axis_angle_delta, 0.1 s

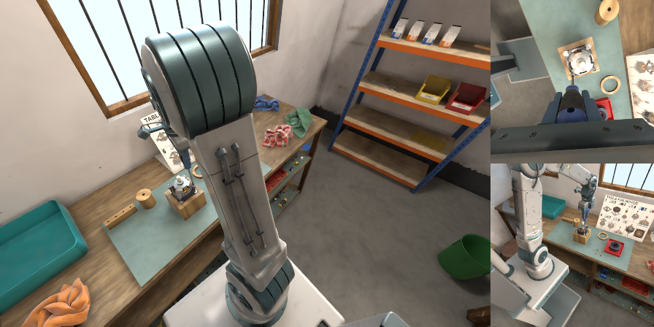R 481 -43 296, 0 1 -100, 100 -8 0, 31. Base. Camera -15 100 781, 53 -43 -73, -63 -77 0

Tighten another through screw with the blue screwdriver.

position: 0.0 0.0 -0.2; rotation: 0.00 0.03 -1.00 27.0; gripper: 2.1
base: 0.0 0.0 0.0
